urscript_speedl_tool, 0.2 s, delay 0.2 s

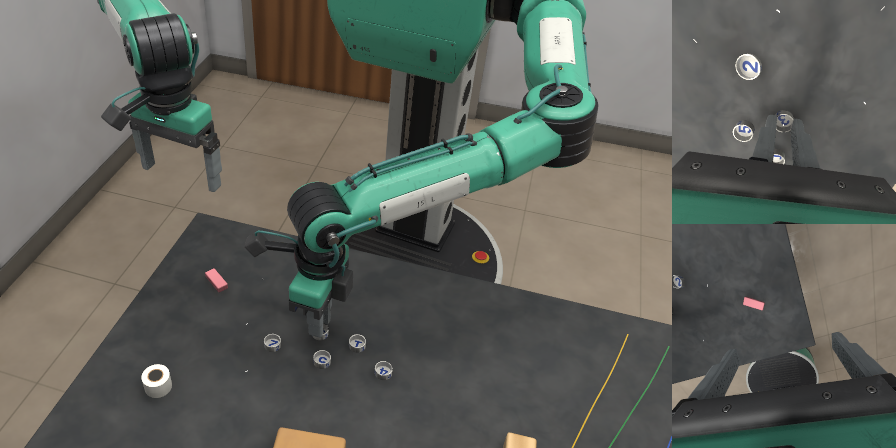R -226 643 838, 0 100 0, -90 0 43, 110. L -14 803 680, 0 100 0, 37 0 93, 18. Camera 1630, 1 67 75, 100 -1 0

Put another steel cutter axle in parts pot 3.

speedl(in_tool([0.000, 0.000, 0.000, 0.00, 0.00, 0.00]), a=5) # right
rq_move(0) # right
speedl(in_tool([0.036, 0.081, -0.041, -0.01, 0.00, 0.38]), a=5) # left
rq_move(213) # left
